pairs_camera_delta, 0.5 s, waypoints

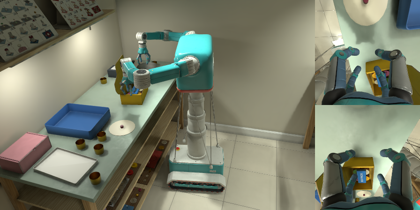R -113 -362 2296, 7 90 43, 57 32 -76, 77, tips 0 -45 123, 46 0 123, 0 46 123, -46 0 123. L -194 -89 1893, 5 85 52, -93 23 -30, 51, tips 0 32 123, 33 0 123, 0 -32 123, -32 0 123. Base. Camera 1084, -8 -85 -52

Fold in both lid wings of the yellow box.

R: position x=-41 y=-21 z=-42 rotation rx=-16.6 ry=-0.8 rz=+1.5 grip=-35 thumb thumb_x=+0 thumb_y=+15 thumb_z=+0 index index_x=-22 index_y=+0 index_z=+0 middle middle_x=+0 middle_y=-22 middle_z=+0 ring ring_x=+22 ring_y=+0 ring_z=+0 | L: position x=-23 y=-66 z=+21 rotation rx=+2.1 ry=+20.1 rz=+18.6 grip=-28 thumb thumb_x=+0 thumb_y=-10 thumb_z=+0 index index_x=-10 index_y=+0 index_z=+0 middle middle_x=+0 middle_y=+10 middle_z=+0 ring ring_x=+9 ring_y=+0 ring_z=+0 | base forward=-4 left=+0 turn_left=-0.4
